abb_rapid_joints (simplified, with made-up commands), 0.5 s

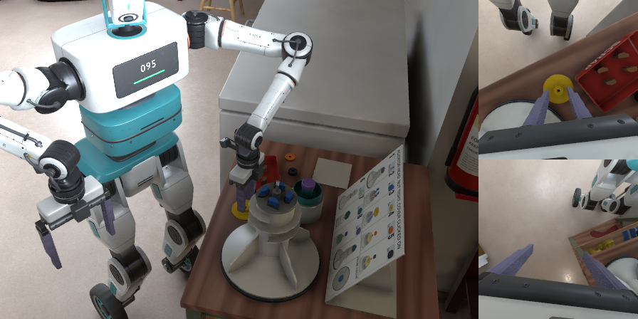R joints -16 122 9 122 112 -67 34, 357 -362 978, 0 0 -100, 0 100 0, 128. L joints 87 35 -120 111 -105 62 -84, 374 151 767, 0 0 -100, -27 96 0, 46. Torso joints 370. Base. Camera 1111 -635 1881, -53 54 -66, 70 71 2
T_ROB_R: MoveAbsJ [-16.3,121.6,9.0,121.6,112.3,-66.9,34.3], v10, fine, tool0;
T_ROB_R: g_MoveTo 128.0;
T_ROB_L: MoveAbsJ [87.3,35.2,-120.1,111.4,-104.8,61.8,-84.0], v10, fine, tool0;
T_ROB_L: g_MoveTo 46.1;
Set_torso [370.2];
Set_base [0.0,0.0,0.0];

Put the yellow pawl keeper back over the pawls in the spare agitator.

T_ROB_L: MoveAbsJ [84.9,34.3,-120.8,109.3,-106.9,60.1,-83.7], v40, fine, tool0;
T_ROB_L: g_MoveTo 6.1;
